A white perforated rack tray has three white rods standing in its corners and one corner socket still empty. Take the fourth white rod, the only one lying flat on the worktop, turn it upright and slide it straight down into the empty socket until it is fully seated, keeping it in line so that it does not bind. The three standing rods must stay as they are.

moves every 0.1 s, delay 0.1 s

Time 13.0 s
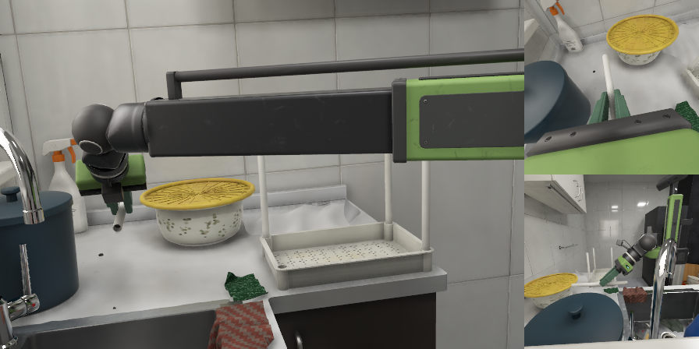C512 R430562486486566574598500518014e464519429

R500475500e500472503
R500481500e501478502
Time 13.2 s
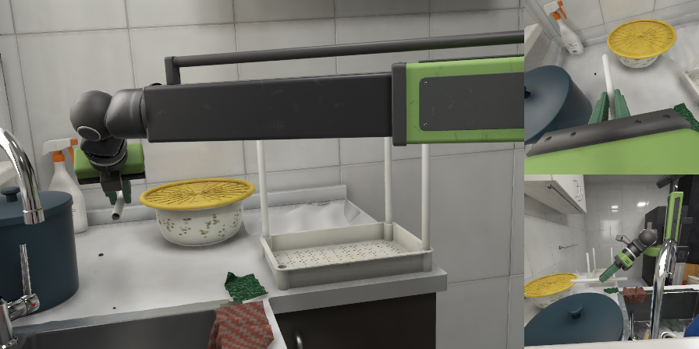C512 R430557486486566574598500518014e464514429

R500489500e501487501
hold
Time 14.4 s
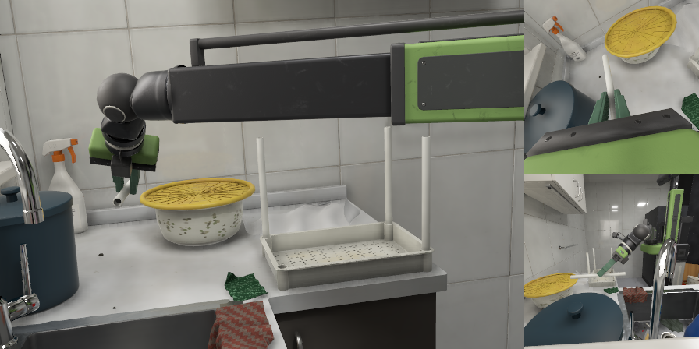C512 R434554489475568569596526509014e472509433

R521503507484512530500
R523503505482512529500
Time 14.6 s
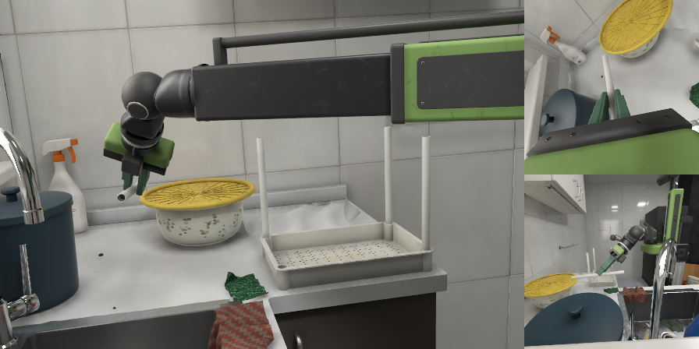C512 R437555490467569565590543500014e480509437

R526503503481513528500
R528502501479513527500
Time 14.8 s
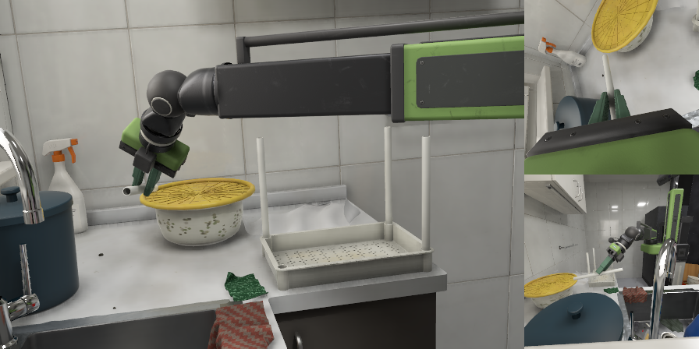C512 R441555491460569560581557488014e489509440

R531502500477513525500
R534503499476513524500
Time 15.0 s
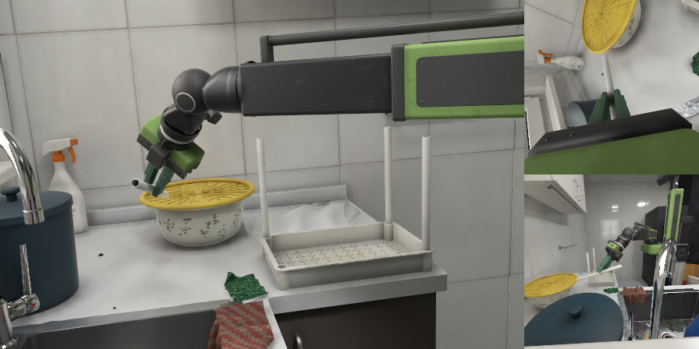C512 R446556491454570554570567474014e497509443

R536503497475513522500
R540504495474513521500
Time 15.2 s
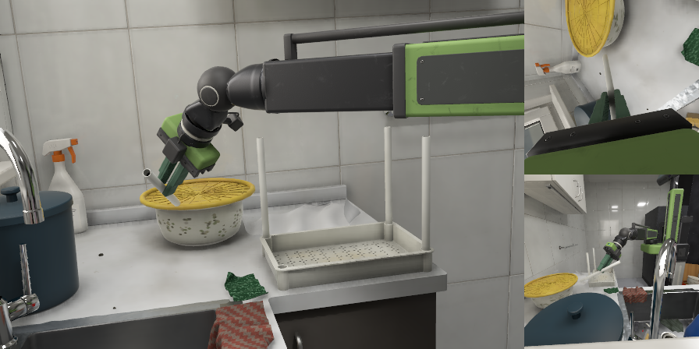C512 R452556491448571548558570459014e506509447

R543503493472513519500
R547503491471514517500
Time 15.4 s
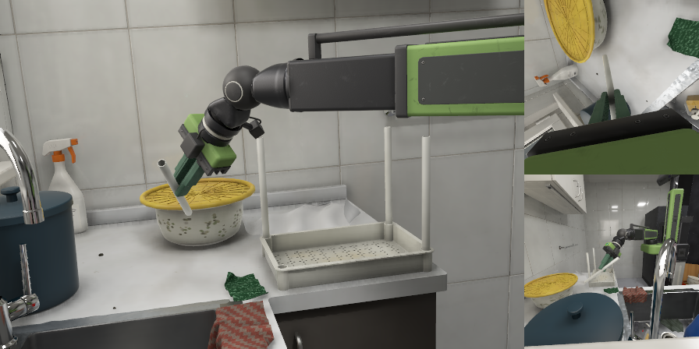C512 R459557491443571541546569443014e516509450

R549503490470514515500
R552504487469514513500
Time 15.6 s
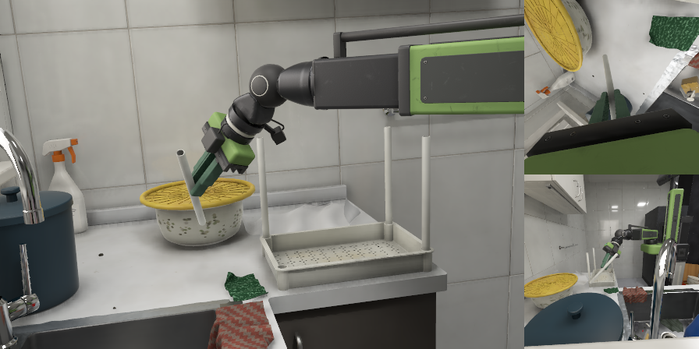C512 R467557489439572533534561428014e526509453

R556504486469514511500
R560504483468515509500
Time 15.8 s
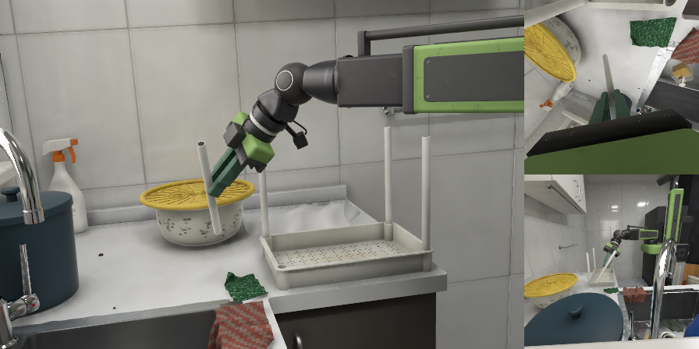C512 R476558487436573524523549416014e536509455

R561504482468514506500
R557503482471513504500
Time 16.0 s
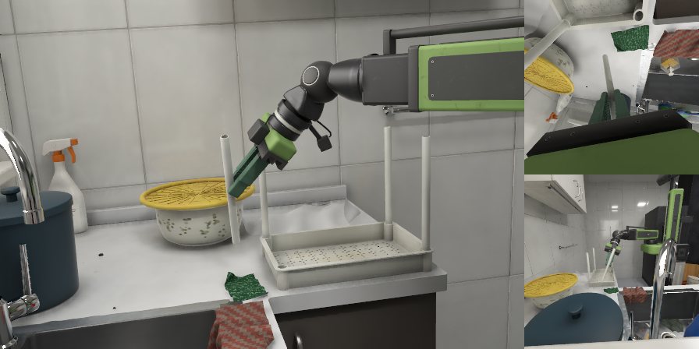C512 R486558485434573516513533406014e546509457

R550503484476511502500
R539502487481508501500
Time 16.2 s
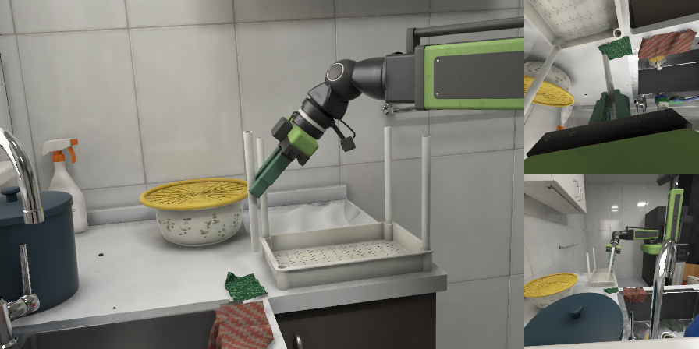C512 R496558482433574509505516401014e556509458

R529502490486506500500
R517502494
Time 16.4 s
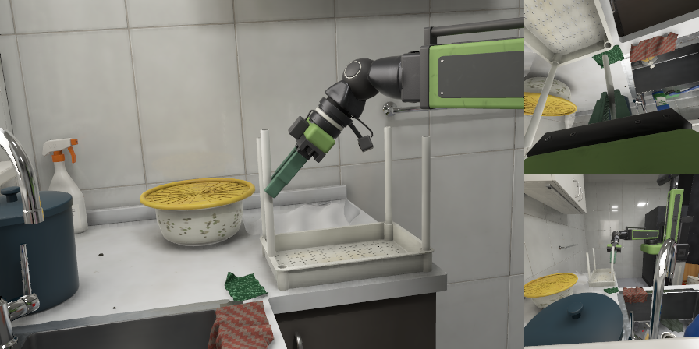C512 R503559480433574504500506400014e563509459

hold
R503501500499500499500
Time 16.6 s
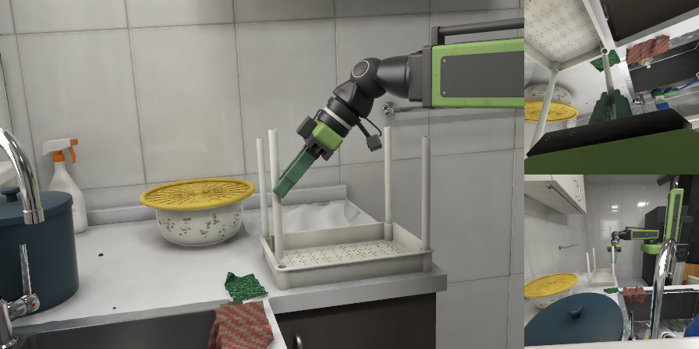C512 R506559479433575502498501400014e566509459

hold
hold
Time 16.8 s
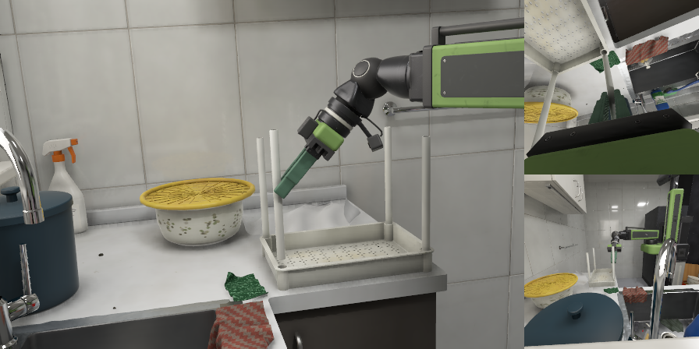C512 R506559479434575502498501400014e567509459

R500500500
hold
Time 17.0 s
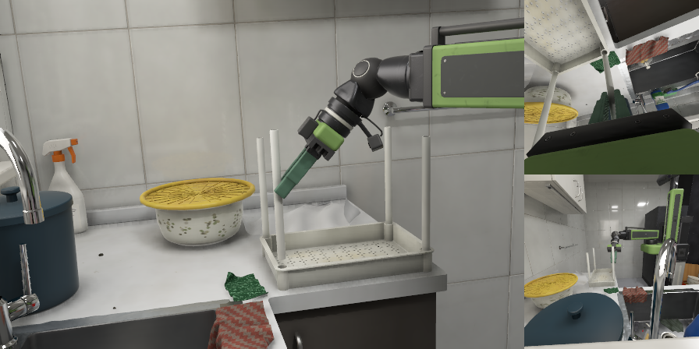C512 R506559480434575502498501400014e567509460

hold
hold
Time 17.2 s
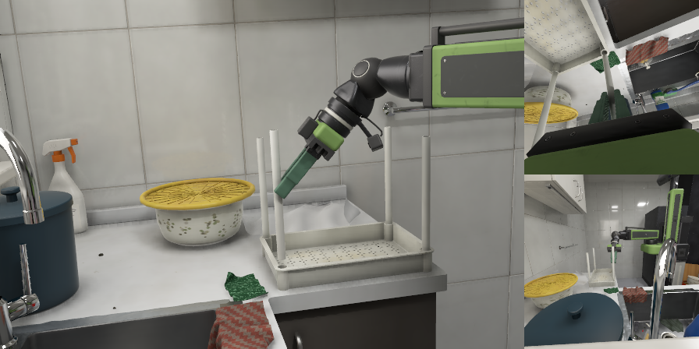C512 R506559479434575502498501400014e567509460

R499500499
hold
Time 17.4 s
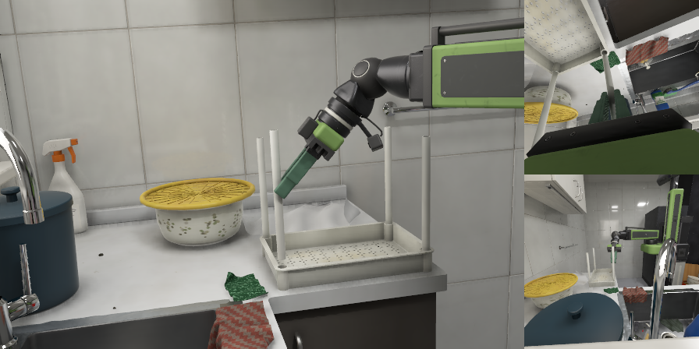C512 R506559479434575502498501400014e567509459

hold
hold
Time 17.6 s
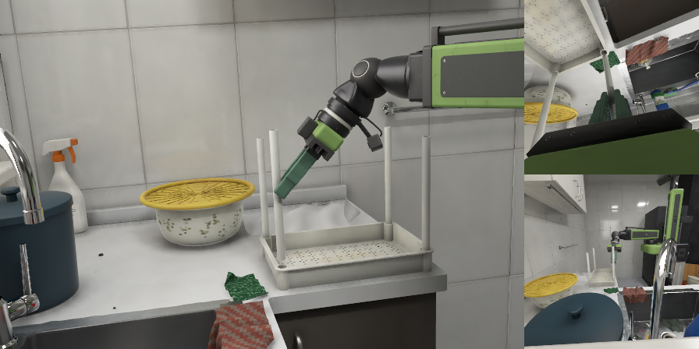C512 R506559479434575502498501400014e567509459

hold
R500504500e500504500
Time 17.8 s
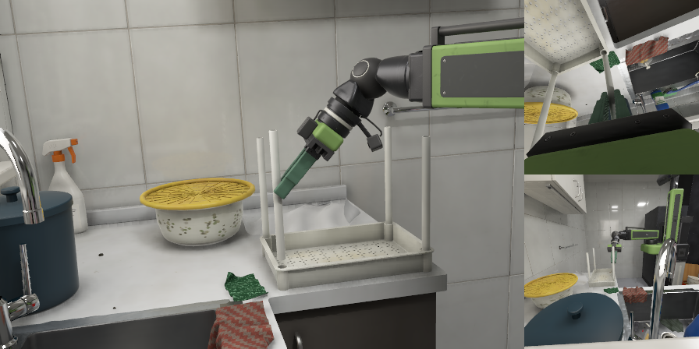C512 R506559479434575502498501400014e566509459

R500511500e500511500
R500516500e500516500
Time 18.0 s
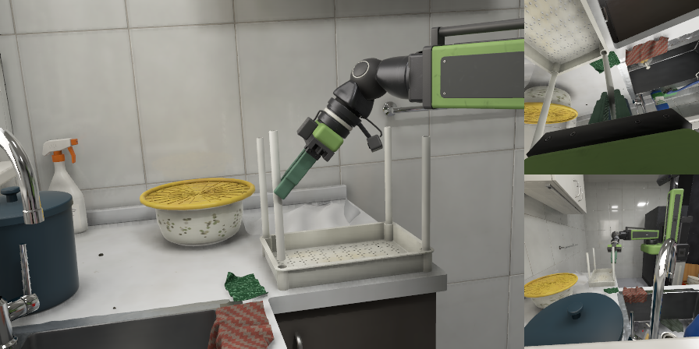C512 R506560479434575502498501400014e566509459

R500515500e500515500
hold
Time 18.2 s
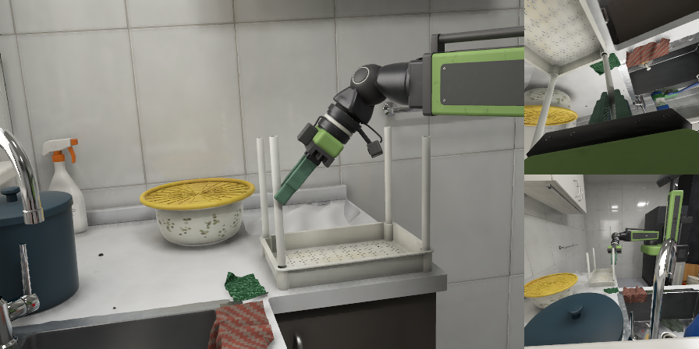C512 R506563479434575502498501400014e566512459

hold
hold
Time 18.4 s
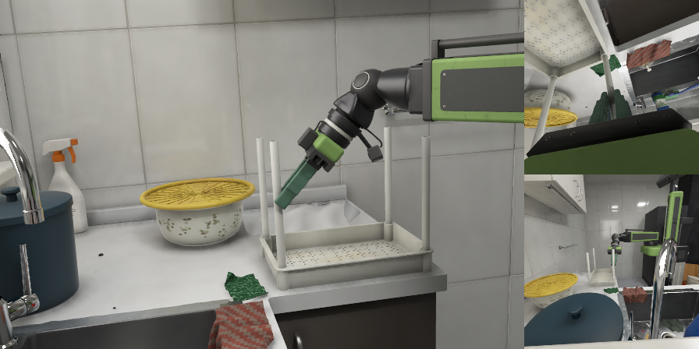C512 R506564479434575502498501400014e567514459

hold
R500501500
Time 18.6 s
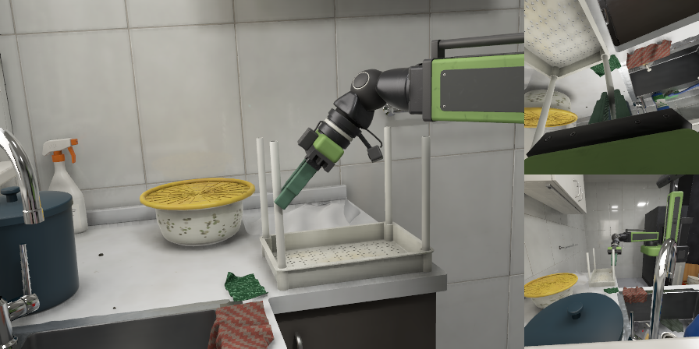C512 R506564479434575502498501400014e567514459

R500506500e500507500
R500513500e500513500
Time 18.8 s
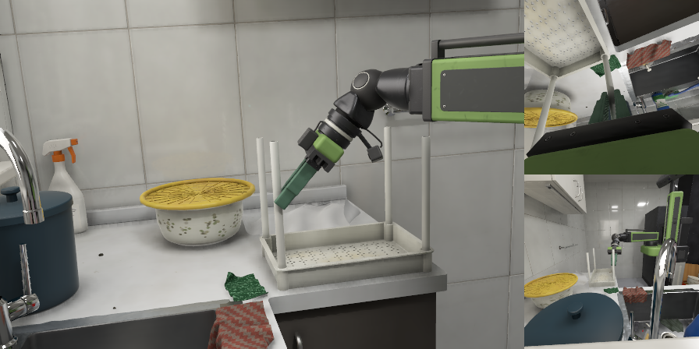C512 R506564479434575502498501400014e566514459

R500516500e500516501
R500513501e500513501
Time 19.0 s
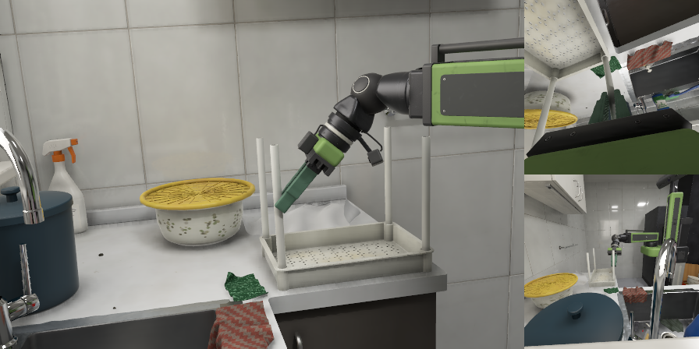C512 R506567479434575502498501400014e567516459

hold
hold
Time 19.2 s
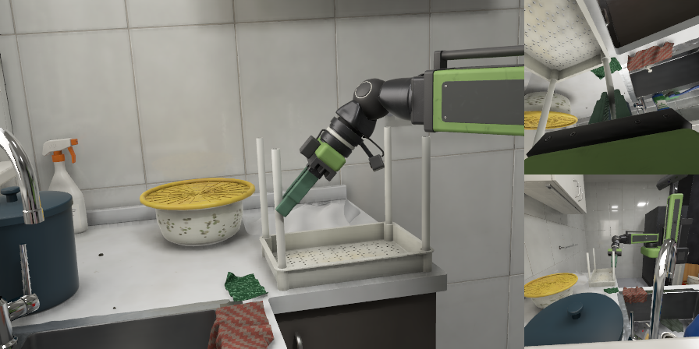C512 R506568479433574502498501400014e567518459

hold
hold
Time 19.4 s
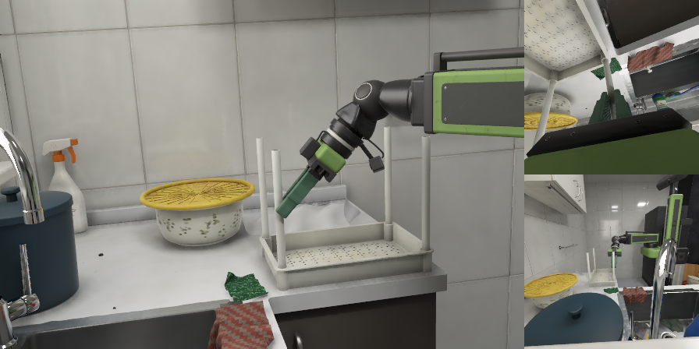C512 R506568479433574502498501400014e567519459

R499503500500500499529
hold
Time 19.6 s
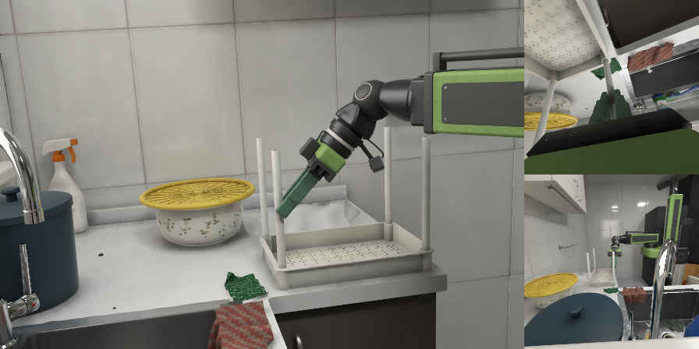C512 R506569479433574502498501400015e567519459

hold
hold
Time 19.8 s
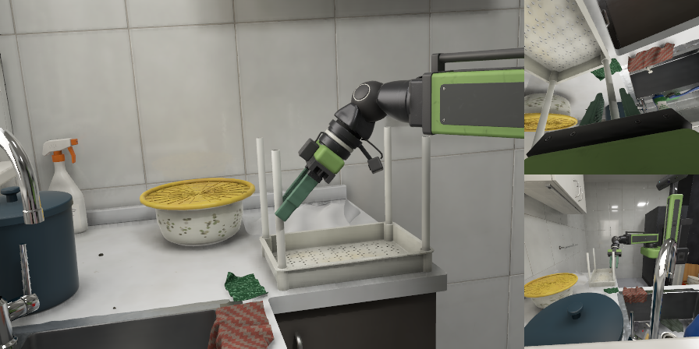C512 R506569479434575502498501400042e567519459

hold
hold
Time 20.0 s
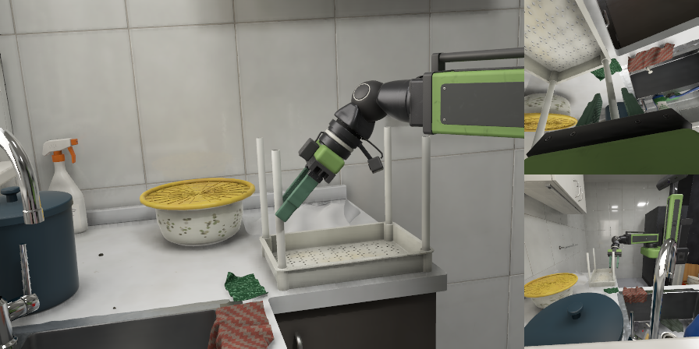C512 R506569479434575502498501400043e567519459

hold
R500496500e500496500
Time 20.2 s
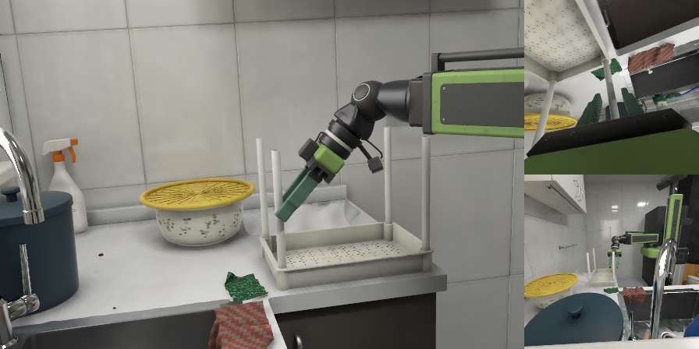C512 R506569479434575502498501400043e567519459

R500491501e500491500
R500483501e500483500
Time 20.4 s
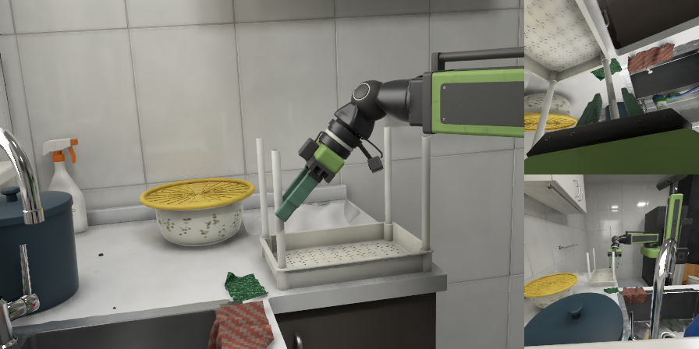C512 R506569479434575502498501400043e567519459

R500476500e501478500
R500470500e502473500
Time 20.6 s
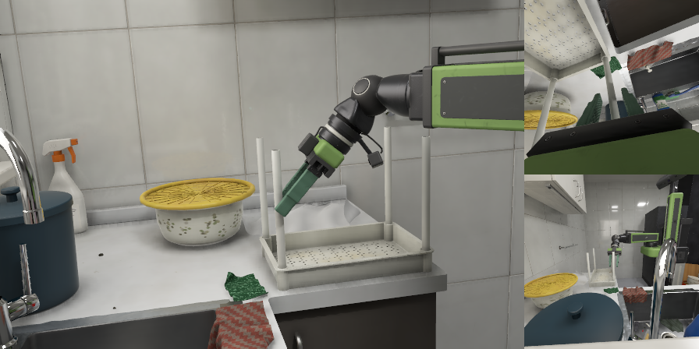C512 R506566479434575502498501400043e567516459

R500466500e503472499
R500466500e503472500
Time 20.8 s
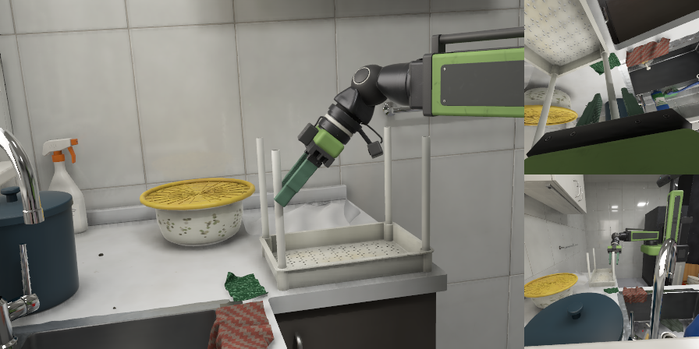C512 R506561479433575502498501400043e567512459

R500468500e502472500
R500468500e501472500
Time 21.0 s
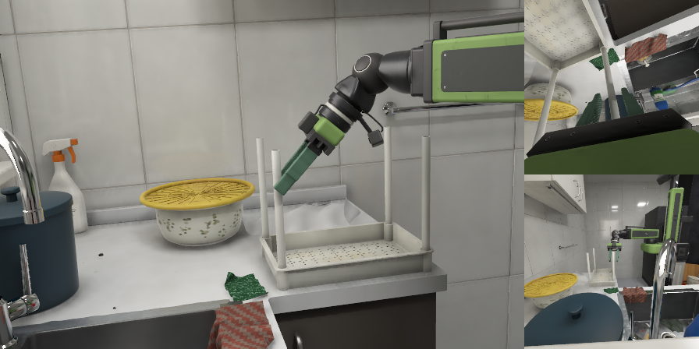C512 R506555479433574502498501400043e567507459

R500469500e501472500
R500468500e501472500
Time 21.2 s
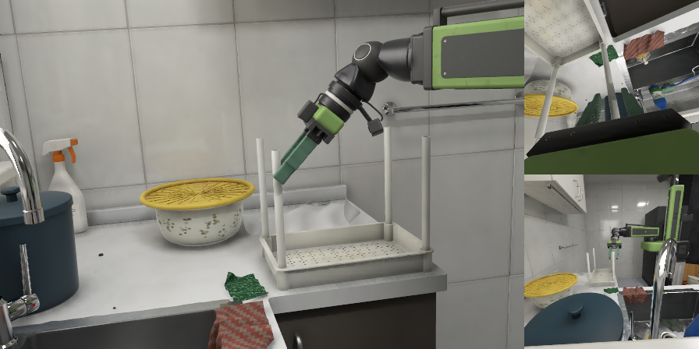C512 R506550479433574502498501400043e567502459

R500469500e500472500
R500469500e500472500
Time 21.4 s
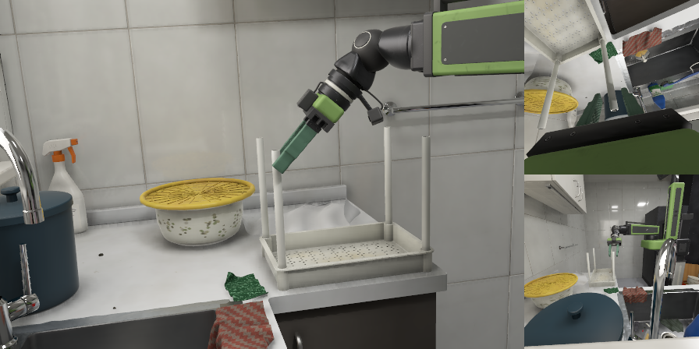C512 R506545479433574502498501400043e567497459

R500468500e501472500
R500469500e500472500
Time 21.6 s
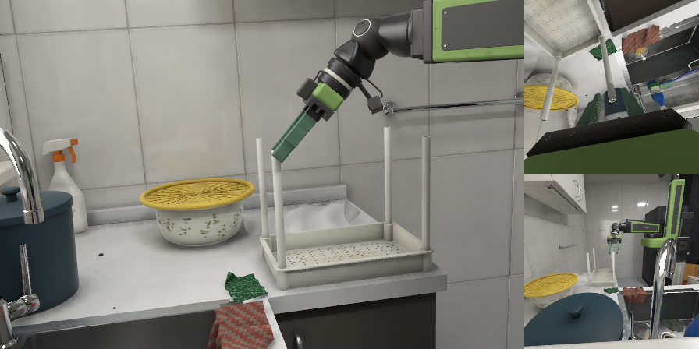C512 R506540479433574502498501400043e567492459

R500468501e501472500
R500469501e500472500
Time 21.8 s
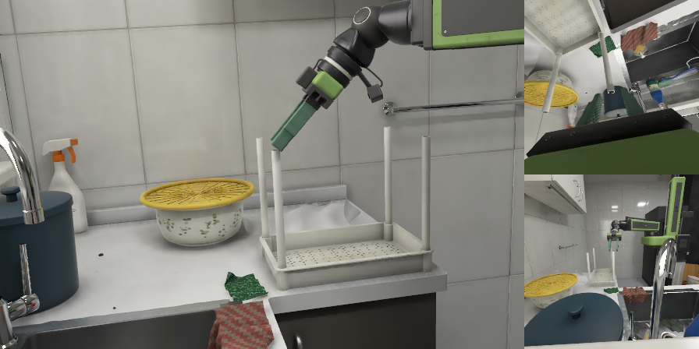C512 R506535479433574502498501400043e567487459

R500473500e498472501
R500480500e497476500
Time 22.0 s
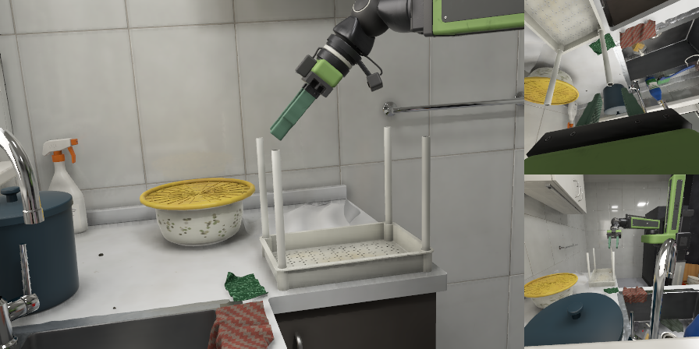C512 R506530479433574502498501400043e567482459

R500488500e497485500
hold
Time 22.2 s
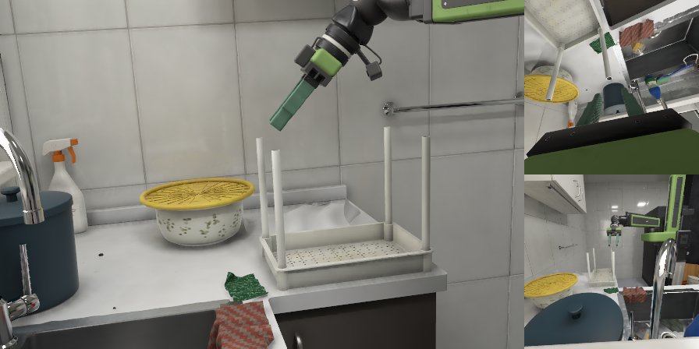C512 R506527479434575502498501400043e567477459

hold
hold
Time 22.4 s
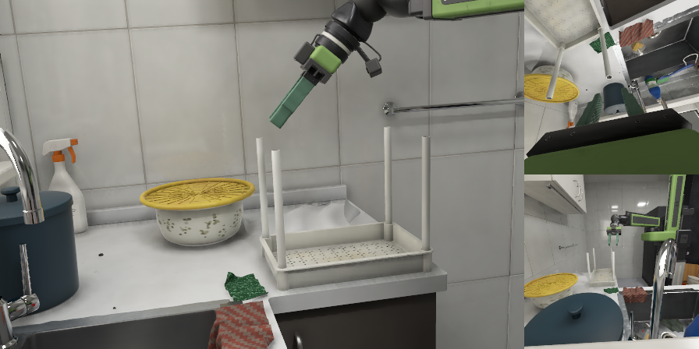C512 R506526479434575502498501400043e567476459

hold
hold
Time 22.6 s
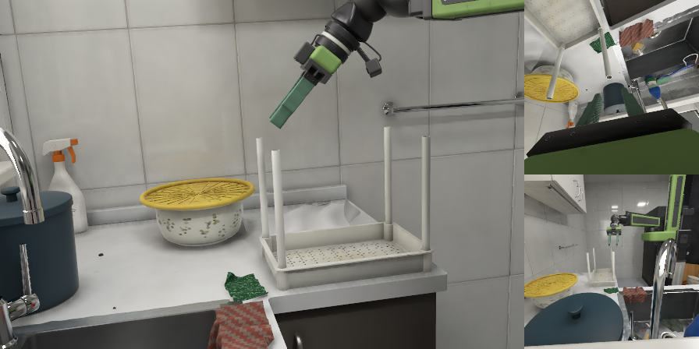C512 R506526479434575502498501400043e567476459

hold
hold
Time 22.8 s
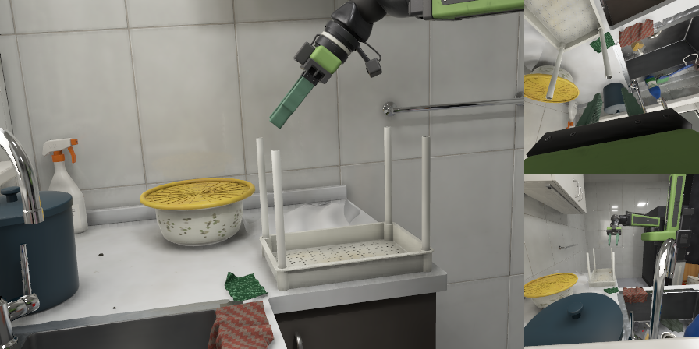C512 R506526479434575502498501400043e567476459

hold
hold
